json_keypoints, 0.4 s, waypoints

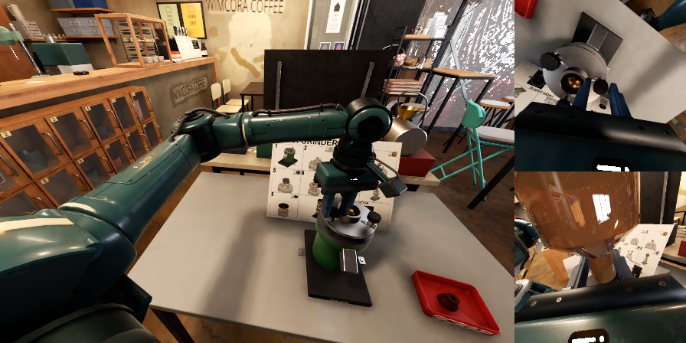R 478 -301 312, 17 98 1, 98 -17 0, 42. L 447 28 219, 0 -1 -100, -59 81 -1, 33. Base. Head 29 35. Camera 107 42 528, 72 39 -57, 48 -88 0
{"right": {"points": [457.2, -418.9, 311.3, 447.8, -295.3, 312.0, 508.5, -306.1, 312.2]}, "left": {"points": [446.9, 28.6, 339.1, 431.7, 49.2, 218.9, 462.8, 6.5, 219.3]}, "base": [0.0, 0.0, 0.000], "head": [0.501, 0.606]}

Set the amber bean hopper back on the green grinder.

{"right": {"points": [457.1, -418.7, 311.9, 452.5, -296.0, 312.7, 503.5, -305.1, 312.9]}, "left": {"points": [446.8, 29.3, 339.5, 420.5, 29.5, 219.5, 473.3, 27.0, 219.5]}, "head": [0.499, 0.605]}
